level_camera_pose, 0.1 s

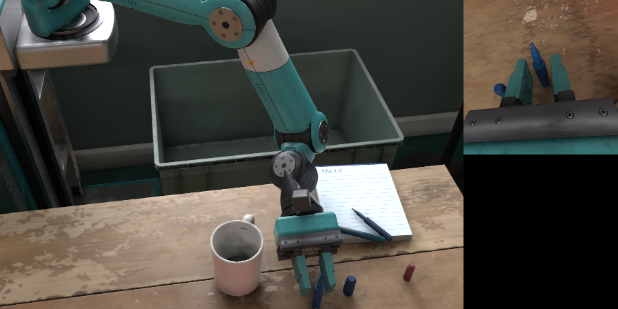R 121 697 435, 13 25 -96, -99 0 -13, 26. Camera 743, -1 70 71, 100 1 0
R530674359513525404401500487026

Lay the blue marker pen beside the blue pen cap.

R530674359513525404401500487033
